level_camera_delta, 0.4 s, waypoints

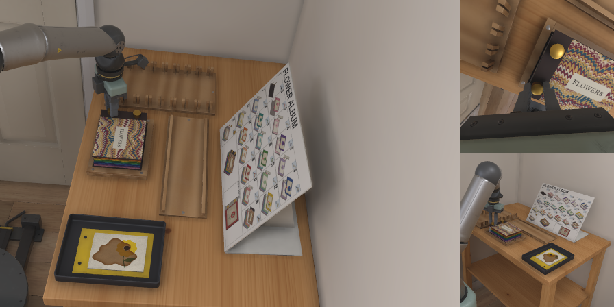R -190 1028 1106, 0 100 0, 51 0 -86, 21. Camera 1093, 10 72 69, 99 -13 0

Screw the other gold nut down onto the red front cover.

R500501500500607500479
